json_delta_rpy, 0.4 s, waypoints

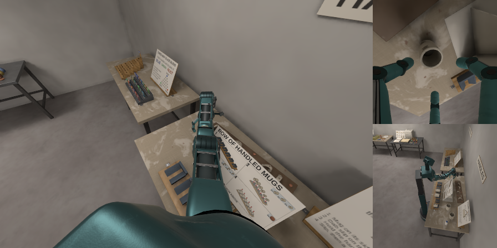R 552 303 132, -29 -10 -95, -92 -25 30, 88, tips 0 -52 152, 45 26 152, -45 26 152. Base. Head 40 48. Camera 91 51 766, 51 43 -74, 64 -77 0

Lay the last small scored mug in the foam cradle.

{"arm": {"position": {"x": 0.8, "y": -7.2, "z": -10.0}, "rotation": {"roll": 0.6, "pitch": 2.4, "yaw": 0.0}, "grip": 0.60, "thumb": {"thumb_x": 0.0, "thumb_y": 0.3, "thumb_z": 0.0}, "index": {"index_x": 0.0, "index_y": 0.6, "index_z": 0.0}, "middle": {"middle_x": -0.4, "middle_y": 0.2, "middle_z": 0.0}}, "head": {"pan": 0.1, "tilt": 0.0}}
